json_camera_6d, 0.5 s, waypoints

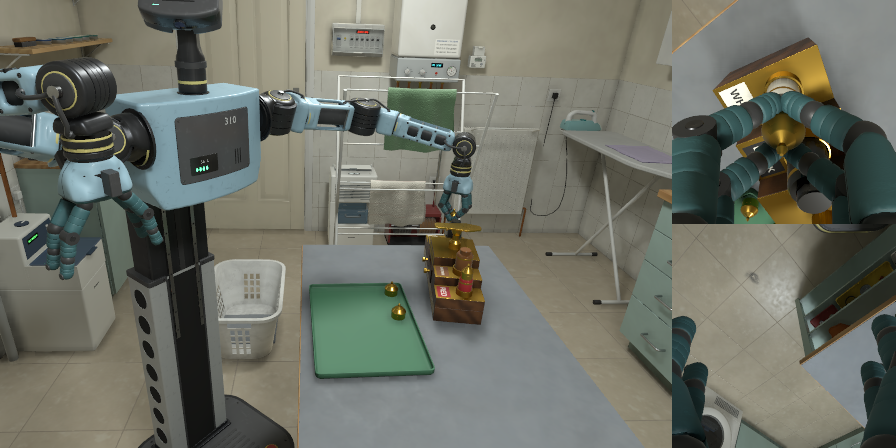R -323 34 666, -4 91 41, 60 -31 73, 112, tips 19 -66 131, 19 66 131, -19 66 131, -19 -66 131. L 361 -25 1443, -4 91 41, 87 23 -44, 0, tips 19 5 130, 19 -8 130, -19 -7 130, -19 6 130. Base. Camera 707, 4 -91 -41
{"right": {"position": [-0.323, 0.034, 0.666], "rotation": [-0.796, -0.275, 0.540, 0.605, -0.307, 0.735], "gripper": 0.112, "thumb": [0.019, -0.066, 0.131], "index": [0.019, 0.066, 0.131], "middle": [-0.019, 0.066, 0.131], "ring": [-0.019, -0.066, 0.131]}, "left": {"position": [0.361, -0.025, 1.443], "rotation": [0.496, -0.339, 0.799, 0.868, 0.231, -0.440], "gripper": 0.000, "thumb": [0.019, 0.005, 0.130], "index": [0.019, -0.008, 0.130], "middle": [-0.019, -0.007, 0.130], "ring": [-0.019, 0.006, 0.130]}, "base": [0.000, 0.000, 0.000]}

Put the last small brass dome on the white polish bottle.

{"right": {"position": [-0.324, 0.034, 0.666], "rotation": [-0.796, -0.274, 0.540, 0.605, -0.307, 0.735], "gripper": 0.112, "thumb": [0.019, -0.066, 0.131], "index": [0.019, 0.066, 0.131], "middle": [-0.019, 0.066, 0.131], "ring": [-0.019, -0.066, 0.131]}, "left": {"position": [0.359, -0.009, 1.447], "rotation": [0.496, -0.339, 0.800, 0.868, 0.231, -0.440], "gripper": 0.000, "thumb": [0.019, -0.002, 0.127], "index": [0.019, 0.003, 0.125], "middle": [-0.019, 0.004, 0.125], "ring": [-0.019, -0.006, 0.124]}, "base": [0.000, 0.000, 0.000]}
